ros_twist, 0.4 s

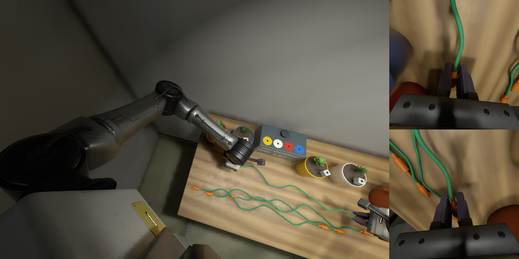R 574 -502 67, -1 8 -100, 97 23 1, 13. L 396 -4 50, 2 -6 -100, -93 -36 0, 13. Head 45 69. Camera 200 39 730, 26 26 -93, 71 -71 0

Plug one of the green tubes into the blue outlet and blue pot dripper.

right_twist: {linear: {x: 0.001, y: 0.007, z: 0.144}, angular: {x: 0.60, y: 0.06, z: -0.79}}
right_gripper: {position: 0.000}
left_twist: {linear: {x: 0.003, y: -0.007, z: 0.097}, angular: {x: -0.45, y: -0.19, z: 0.23}}
left_gripper: {position: 0.000}
head: {pan: 0.00, tilt: 0.00}
